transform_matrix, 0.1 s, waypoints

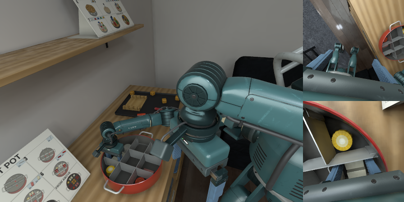R 527 -495 27, 0 0 -100, 66 -75 0, 55. L 413 -52 402, 0 0 -100, 0 -100 0, 110. Base. Camera 574 121 725, -35 -78 -52, -90 44 -6
right matrix: 0.755 0.656 0.004 0.527 0.656 -0.755 0.002 -0.495 0.004 0.001 -1.000 0.027; gripper: 0.055
left matrix: 1.000 0.000 0.000 0.413 0.000 -1.000 0.000 -0.052 0.000 0.000 -1.000 0.402; gripper: 0.110
base: 0.000 0.000 0.000

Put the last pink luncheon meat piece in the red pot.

right matrix: 0.765 0.643 0.004 0.527 0.643 -0.765 0.003 -0.495 0.005 0.000 -1.000 0.031; gripper: 0.053
